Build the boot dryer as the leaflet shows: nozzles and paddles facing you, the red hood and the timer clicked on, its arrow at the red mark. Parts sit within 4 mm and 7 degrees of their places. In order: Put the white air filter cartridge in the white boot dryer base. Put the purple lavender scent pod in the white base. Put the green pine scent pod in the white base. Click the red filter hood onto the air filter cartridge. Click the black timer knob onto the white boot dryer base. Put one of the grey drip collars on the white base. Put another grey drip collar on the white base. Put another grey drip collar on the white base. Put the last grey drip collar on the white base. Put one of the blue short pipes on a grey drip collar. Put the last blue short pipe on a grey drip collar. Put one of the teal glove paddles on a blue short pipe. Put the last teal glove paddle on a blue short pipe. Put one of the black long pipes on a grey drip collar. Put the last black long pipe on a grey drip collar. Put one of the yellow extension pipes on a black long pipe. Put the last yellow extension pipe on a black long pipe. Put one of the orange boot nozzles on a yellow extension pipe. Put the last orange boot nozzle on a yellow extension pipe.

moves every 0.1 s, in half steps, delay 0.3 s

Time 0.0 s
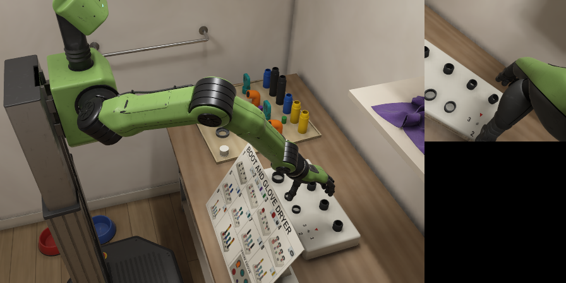C542 R569745463500600500594500533096t515488623i521606624m504606625r487607622e500643439

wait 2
Ri501500500r500489501
Ri502500500m501500500r500458494
Ri502500500m502500500r502437467
Rm502500500r503451448
Rr502480459
Rr501497480
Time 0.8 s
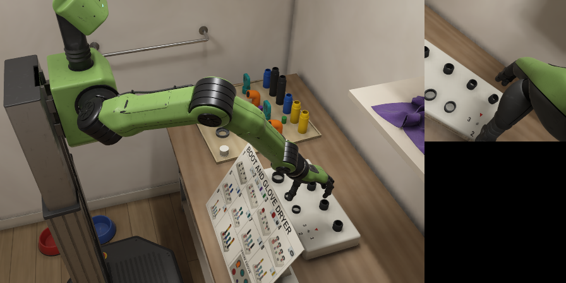C542 R569745463500600500594500533096t515488623i523605624m505606625r487575619e500643439

Rr500499493
Rr500500495
E490496
E466487
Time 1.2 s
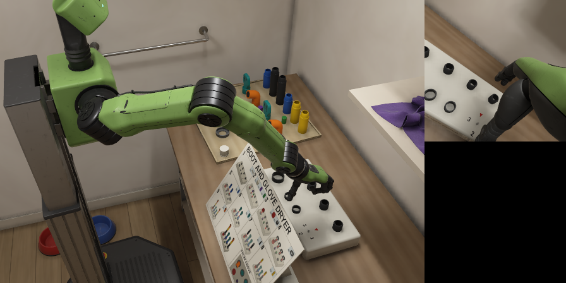C542 R569745463500600500594500533096t515488623i523606624m506606625r490540570e500643439

E433474
E401462
E380454
E375452
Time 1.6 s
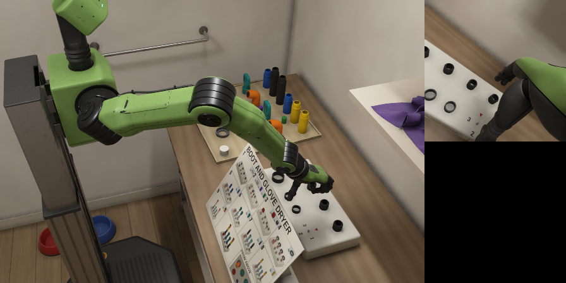C542 R569745463500600500594500533096t515488623i523606624m506606625r490540567e500643439

E387457
E415468
hold
hold
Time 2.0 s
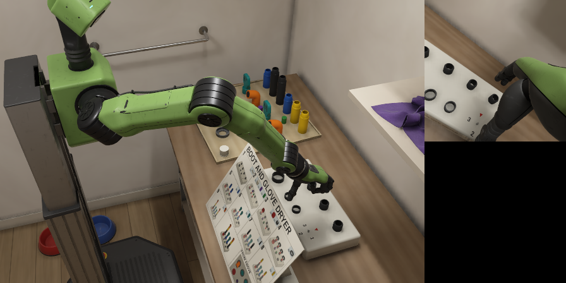C542 R569745463500600500594500533096t515488623i523606624m506606625r490540567e500643439

hold
hold
hold
hold
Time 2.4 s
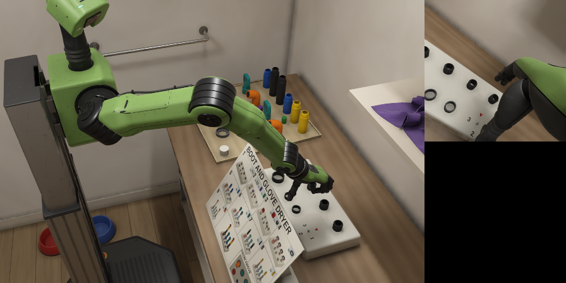C542 R569745463500600500594500533096t515488623i523606624m506606625r490540567e500643439

hold
R489476509501490497500t500505501i500491501m500494500
R478452521502480496500t500512501i500485501m500488500
R466434529503474493500t500512501i501487500m500488500
R458426531502468492500t500513500i501489500m500488500
R453424535503466491500t500512500i500489500m500488500
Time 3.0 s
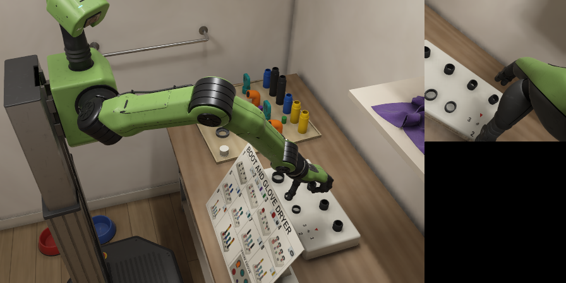C542 R568744464501600500594499535096t515489623i523603625m506605625r490540567e499642438

R452428536503466491500t500512500i500495500m500488500
R451434534502466489500t500505500i500495500m500495500
R448438534502466489500t500504500i500498500m500496500
R445440533503466486500t501513499i499492500m500494499r500500498
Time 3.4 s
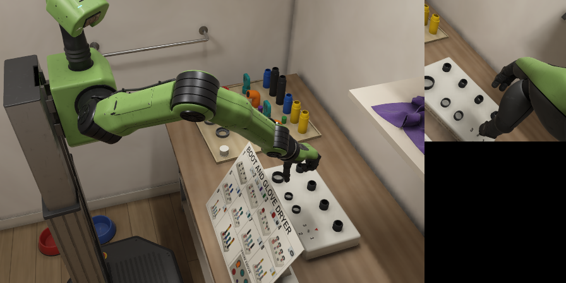C542 R560728471507600503583493555066t515506624i524585625m506588625r490540567e490633431

R445444533503466486500t500501500i500499500m500498500r500500499
R447450529503468486500i500501500
R451456527503472486500r500500501
R457464523502476489500t500498500
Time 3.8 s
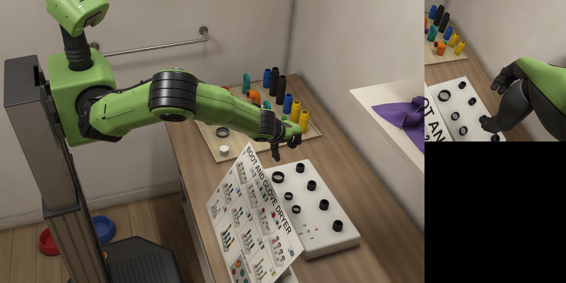C542 R549714479515599507565485575049t515515624i524579625m506580625r490540566e479627423

R466474517502482492500
R482486509500490496500
R495496503500496500500
hold
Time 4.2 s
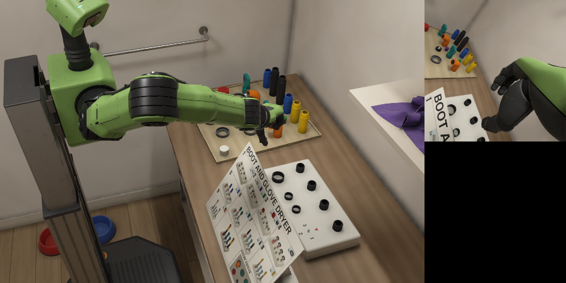C542 R539704485523596513545478586051t515513624i524580625m506580625r490540566e471625417

hold
hold
B500500503
B500500509
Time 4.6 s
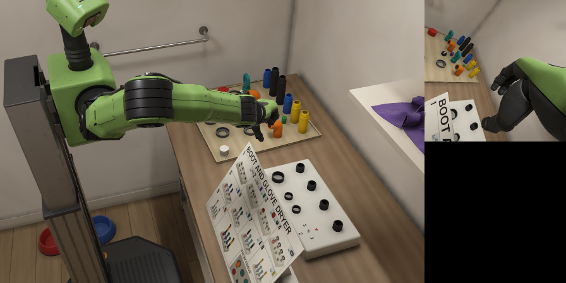C542 R536702486524596514540477589051t515513624i524580625m506580625r490540566e470625416

B500500516
B500500522
B500500527
B500500533
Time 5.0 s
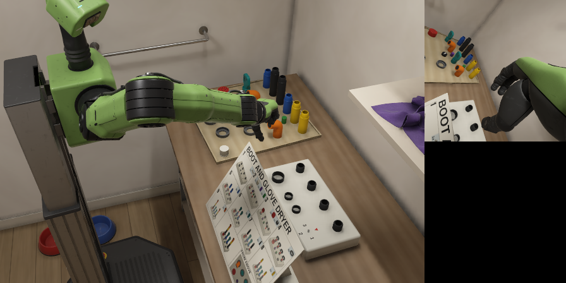C542 R536702487524596515539476589051t515513624i524580625m506580625r490540566e470625417

B500500539
B500500545
B500500549
B500500554
